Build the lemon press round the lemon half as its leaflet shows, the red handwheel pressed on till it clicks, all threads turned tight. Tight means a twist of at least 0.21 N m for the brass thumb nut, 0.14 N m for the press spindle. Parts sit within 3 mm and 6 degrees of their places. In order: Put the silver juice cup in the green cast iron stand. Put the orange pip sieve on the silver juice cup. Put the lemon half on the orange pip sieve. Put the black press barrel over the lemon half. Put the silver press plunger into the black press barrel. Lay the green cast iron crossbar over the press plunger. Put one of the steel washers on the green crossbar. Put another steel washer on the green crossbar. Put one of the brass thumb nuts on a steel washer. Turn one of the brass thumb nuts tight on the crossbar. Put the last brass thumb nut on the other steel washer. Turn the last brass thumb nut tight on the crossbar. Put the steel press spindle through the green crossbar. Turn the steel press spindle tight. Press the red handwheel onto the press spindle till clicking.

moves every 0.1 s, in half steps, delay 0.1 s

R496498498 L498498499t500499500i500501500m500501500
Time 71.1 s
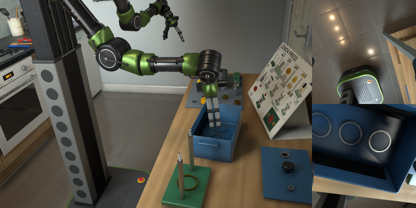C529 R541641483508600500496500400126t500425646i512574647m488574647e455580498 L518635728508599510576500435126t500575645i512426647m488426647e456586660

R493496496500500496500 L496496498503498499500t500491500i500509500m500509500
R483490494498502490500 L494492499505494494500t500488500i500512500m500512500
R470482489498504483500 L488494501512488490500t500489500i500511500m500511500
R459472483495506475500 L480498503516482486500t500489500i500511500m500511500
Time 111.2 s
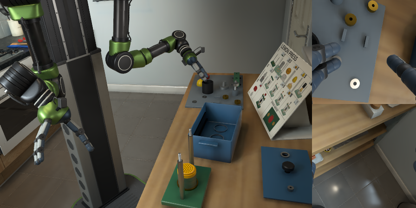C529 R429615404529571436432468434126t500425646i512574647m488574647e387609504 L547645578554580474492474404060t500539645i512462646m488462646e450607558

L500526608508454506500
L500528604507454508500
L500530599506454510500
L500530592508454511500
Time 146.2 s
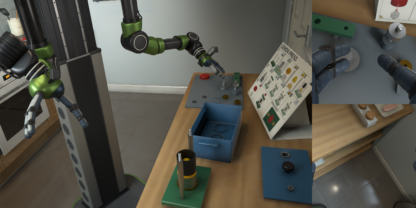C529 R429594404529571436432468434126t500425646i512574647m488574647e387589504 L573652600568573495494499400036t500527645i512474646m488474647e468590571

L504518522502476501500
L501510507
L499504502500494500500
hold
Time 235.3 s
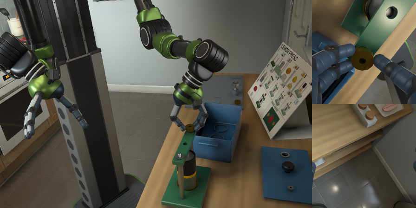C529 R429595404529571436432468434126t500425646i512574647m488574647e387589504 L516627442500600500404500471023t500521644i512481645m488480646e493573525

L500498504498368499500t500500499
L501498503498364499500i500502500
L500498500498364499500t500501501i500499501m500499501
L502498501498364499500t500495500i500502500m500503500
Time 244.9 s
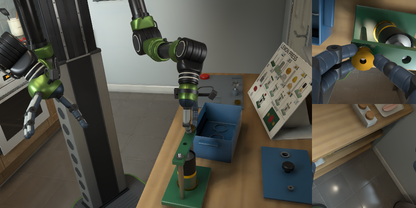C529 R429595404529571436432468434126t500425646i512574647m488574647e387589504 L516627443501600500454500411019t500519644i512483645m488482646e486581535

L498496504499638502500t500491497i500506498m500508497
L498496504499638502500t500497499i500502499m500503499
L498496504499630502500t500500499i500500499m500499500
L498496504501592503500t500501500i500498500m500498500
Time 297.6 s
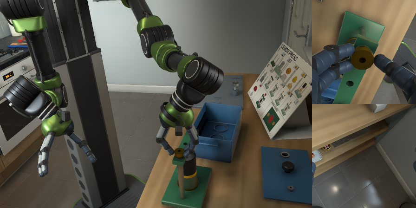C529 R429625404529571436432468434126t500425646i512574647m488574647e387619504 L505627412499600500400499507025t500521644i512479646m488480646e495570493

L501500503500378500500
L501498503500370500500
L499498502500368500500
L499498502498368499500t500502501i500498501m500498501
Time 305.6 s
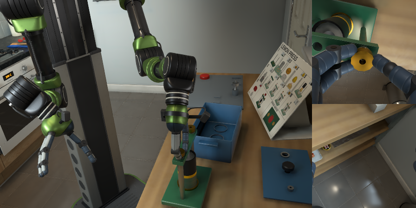C529 R429625404529571436432468434126t500425646i512574647m488574647e387619504 L506627412501600500458500409018t500518643i512483645m488482645e488592508

L497496505499634502500t500478490i500518493
L497496505499636502500t500481492i500516494m500516494
L499496506499636502500t500485495i500512496m500512496
L499496506499620502500t500490497i500508498m500508498
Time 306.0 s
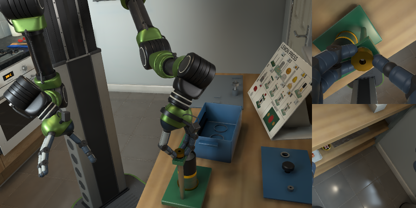C529 R429625404529571436432468434126t500425646i512574647m488574647e387619504 L505627412501600499405501469019t500519643i512483645m488482645e493580499

L499496506499542502500t500496499i500503499m500503499
L500498504501456503500t500500499i500499500m500499500
L501498503500394500500t500501500i500498500m500498500
L501498503500370500500
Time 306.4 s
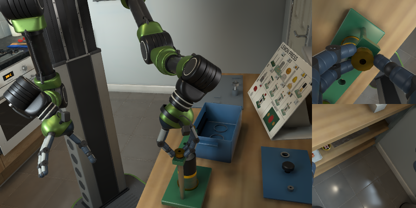C529 R429625404529571436432468434126t500425646i512574647m488574647e387619504 L505627412500600499403500475022t500520644i512482646m488481646e494577497

L499498502500364500500
L500498500497364501500t500503501
L502498501497366501500t500501502i500498501m500498501
L502498501496382500500t500499502i500501501
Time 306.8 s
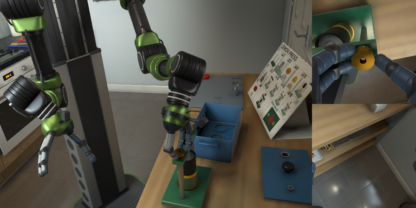C529 R429625404529571436432468434126t500425646i512574647m488574647e387619504 L506627412500600500452501412025t500522644i512480646m488480646e489590507

L499498502498458499500t500499501i500499501
L498498504498544499500t500489496i500509497m500509497
L498498504501606498500t500479491i500518494m500518494
L498498504498628499500t500478490i500520493m500519494
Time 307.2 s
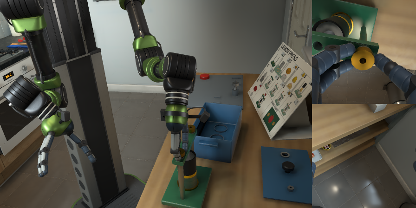C529 R429625404529571436432468434126t500425646i512574647m488574647e387619504 L506627412501600500466500406021t500520645i512481646m488482646e486594509

L498498504499634502500t500482492i500517494m500513496
L498496504499636502500t500487495i500512496m500509497
L500496504499636502500t500496499i500504499m500503499
L497496505499630502500t500501500i500499500m500499500
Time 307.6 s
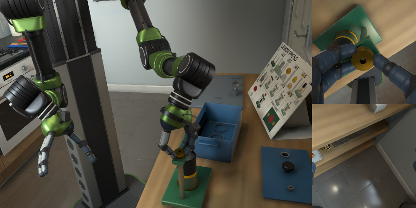C529 R429625404529571436432468434126t500425646i512574647m488574647e387619504 L505627412501600500409501459019t500519644i512482646m488483645e492584502

L497496505500590504500t500502500i500497500m500498500
L497496505501548503500t500502500i500497500m500497500
hold
hold
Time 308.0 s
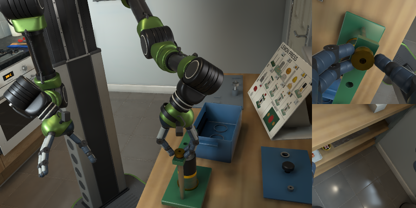C529 R429625404529571436432468434126t500425646i512574647m488574647e387619504 L505627412499600499400499508025t500522645i512479647m488480646e495571494

hold
L501498503500454500500
L502498501500408500500
L501500503500374500500
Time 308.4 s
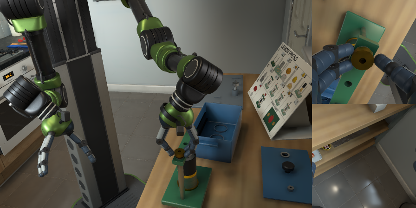C529 R429625404529571436432468434126t500425646i512574647m488574647e387619504 L505627412500600499400500495026t500522645i512478647m488480646e495572494

L499498502499366502500i500499500m500499500
L499498502499364502500
L499498502497364501500t500501501i500501500m500499501
L499498502498364499500i500501500
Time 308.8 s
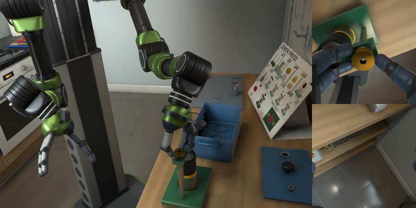C529 R429625404529571436432468434126t500425646i512574647m488574647e387619504 L506627412500600500435500424027t500522645i512478647m488479646e491588505

L499498502498380499500t500497501i500504500m500502501
L499498502498456499500t500496499i500503499m500502499
L500500504498544499500t500487495i500510497m500510497
L500500504500608500500t500479491i500517494m500517494
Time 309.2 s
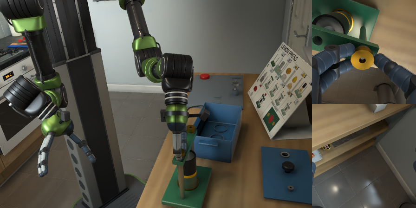C529 R429625404529571436432468434126t500425646i512574647m488574647e387619504 L506627412500600500483500401023t500520645i512480646m488480646e485594510

L498498504500632500500t500486494i500512496m500511496
L500496504500636500500t500489496i500509497m500508498
L500496504499638502500t500491497i500507498m500506498
L500496504499638502500t500497499i500502499m500502499
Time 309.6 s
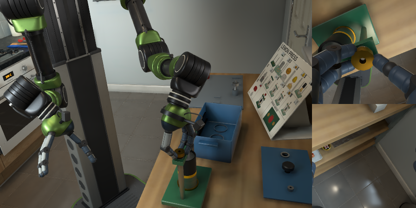C529 R429625404529571436432468434126t500425646i512574647m488574647e387619504 L505627412501600500420501441019t500519644i512482646m488482646e491588505

L498496504498622504500t500501500i500499500m500499500
L498496504499546502500t500502500i500498500m500498500
L499498502501458503500t500502500i500498500m500498500
L501498503502394501500
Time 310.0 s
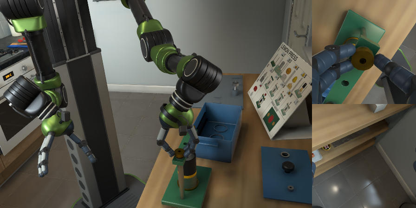C529 R429625404529571436432468434126t500425646i512574647m488574647e387619504 L505627412500600499400500490023t500521644i512481646m488480646e494575496

L501498503499370502500
L500498504498366499500
L499498502498364499500t500501501i500499501m500499501
L499498502500364500500t500498500i500502500m500502500
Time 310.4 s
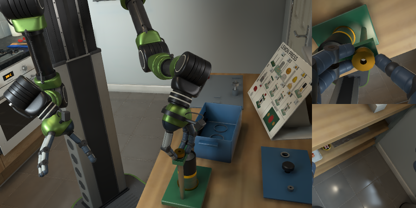C529 R429625404529571436432468434126t500425646i512574647m488574647e387619504 L506627412501600500444501417026t500522645i512479646m488479646e489590507

L500498500497380501500t500492498i500506499m500506499
L499498502497458501500t500482493i500514495m500514495
L498498504498544499500t500475488i500520492m500521492
L497498505500608500500t500478490
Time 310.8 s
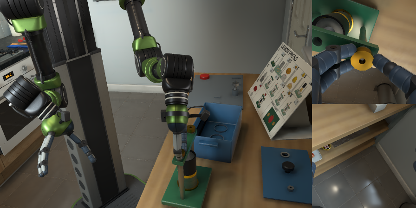C529 R429625404529571436432468434126t500425646i512574647m488574647e387619504 L506627412500600500476500403019t500519644i512483645m488481646e486594510

L497498505500630500500
L497498505499636502500t500480491i500516494m500519493
L497496505499636502500t500482493i500514495m500516495
L499496506499636502500t500487495i500510496m500512496
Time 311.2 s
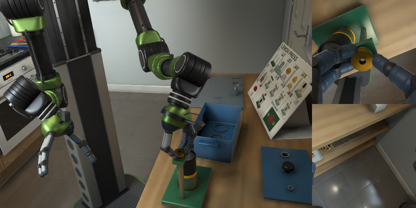C529 R429625404529571436432468434126t500425646i512574647m488574647e387619504 L505628412501600500419501441019t500518644i512483645m488481646e491588505

L499496506499622502500t500491497i500507498m500508498
L499498506499544502500t500497499i500503499m500503499
L500498504499456502500t500501500i500499500m500499500
L501498503500392500500t500501500i500498500m500498500
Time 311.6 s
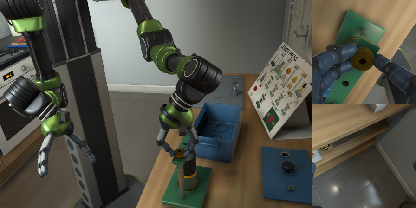C529 R429625404529571436432468434126t500425646i512574647m488574647e387619504 L505627412500600499400500490021t500520644i512483646m488480646e494574496

L501498503500370500500t500501500
L499498502499364502500
L500498500497364501500t500498500i500501500m500501500
L500498500497364501500t500497499
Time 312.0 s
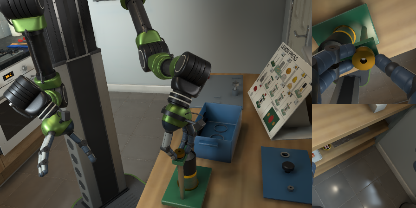C529 R429625404529571436432468434126t500425646i512574647m488574647e387619504 L506627412500600500435501424025t500522644i512481646m488479646e491588505

L502498501498378499500t500503501i500501501m500502501
L499498502498456499500t500493498i500506498m500507498
L498498504498544499500t500483494i500514495m500515495
L495498504498608499500t500474488i500520491m500521491
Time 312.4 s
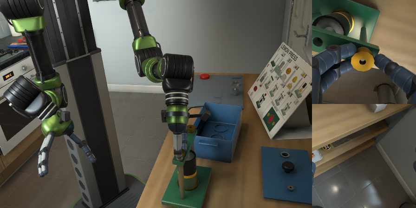C529 R429625404529571436432468434126t500425646i512574647m488574647e387619504 L506628412500600500483500401021t500520644i512482646m488481646e486594510

L496496503498630499500t500479490i500517493m500516493
L497496505499636502500t500484494i500513496m500513496
L497496505499638502500t500488496i500510497m500510497
L497496505499636502500t500496499i500504499m500504499
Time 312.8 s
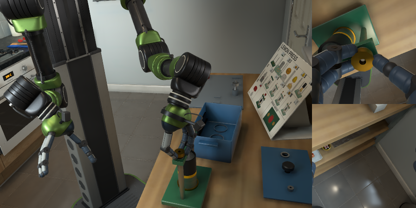C529 R429625404529571436432468434126t500425646i512574647m488574647e387619504 L506628412501600500413501450019t500519644i512483646m488482646e492584502

L497496505499628502500t500501500i500499500m500499500
L497496505501590503500t500502500i500498500m500498500
L497496505501546503500
hold
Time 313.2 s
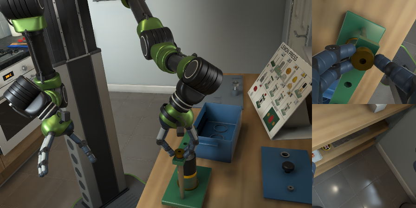C529 R429625404529571436432468434126t500425646i512574647m488574647e387619504 L505628412500600499400500505023t500521644i512481646m488480646e495572494

Li500501499
Lt500499500
L500498504500492500500
L501498503500456500500i500502499m500501499
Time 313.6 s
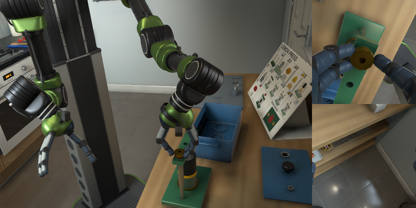C529 R429625404529571436432468434126t500425646i512574647m488574647e387619504 L505627412499600499400499508024t500521644i512480646m488480646e495570493

L502498501500412500500
L501498503500382500500
L501498503498370499500
L501498503498368499500t500499499
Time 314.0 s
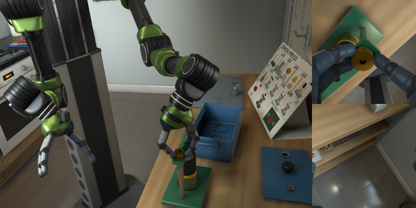C529 R429625404529571436432468434126t500425646i512574647m488574647e387619504 L506627412500600500409500458024t500521644i512481645m488480645e494580499

L499498502498368499500t500501501i500498501m500498501
L499498502497368501500t500498500i500500501m500501500
L500498500497382501500t500493498i500505499m500506499
L499498502498458499500t500483494i500513496m500514496
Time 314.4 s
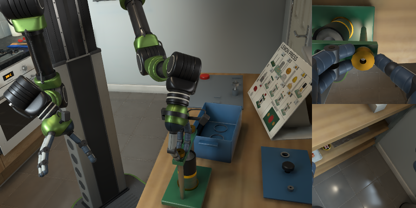C529 R429625404529571436432468434126t500425646i512574647m488574647e387619504 L506627412500600500468500405024t500521644i512480646m488480646e488592508

L498498504500544500500t500475488i500521492m500520492
L498498504500606500500t500478490i500519493m500518493
L500498504500626500500t500483494i500515495m500512496
L500496504497632501500t500484494
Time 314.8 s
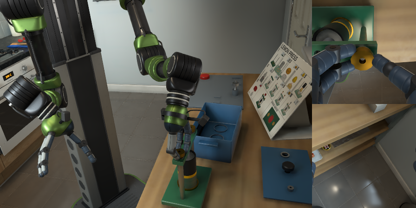C529 R429625404529571436432468434126t500425646i512574647m488574647e387619504 L505628412501600500447500415019t500518643i512481646m488483645e488592508

L499496506499634502500
L500498504499634502500t500485495i500513496m500511497
L500498504501618503500t500489496i500509497m500508497
L498498504501544503500t500496499i500503499m500503499
